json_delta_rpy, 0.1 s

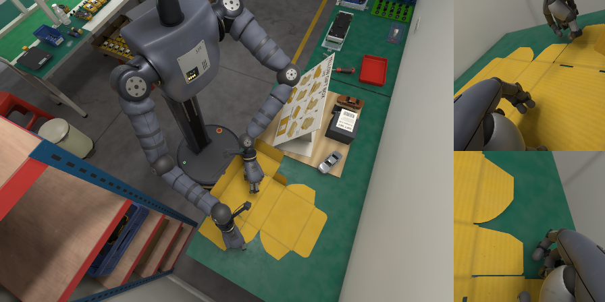R 602 -311 820, -13 5 -99, 94 -31 -14, 30, tips 16 16 107, 16 78 108, 7 44 75, -10 40 66, -22 39 59. L 495 -108 824, 11 -24 -97, -91 37 -19, 54, tips 15 -12 124, 24 -81 125, 6 -81 125, -10 -40 66, -21 -39 59. Base. Camera 648 -331 1815, -32 25 -91, 72 70 -6

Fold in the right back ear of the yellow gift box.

{"right": {"position": {"x": 0.9, "y": 0.2, "z": -7.0}}, "left": {"grip": 0.61}}
